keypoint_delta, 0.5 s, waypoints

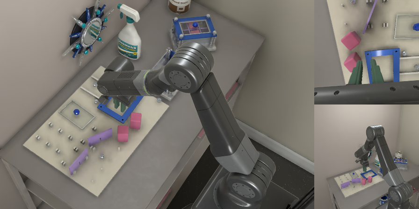R -38 1304 844, 0 100 0, -84 0 54, 17. Base. Camera 1445, 6 83 55, 100 -8 0

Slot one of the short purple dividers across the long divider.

R373513340498499499498499498
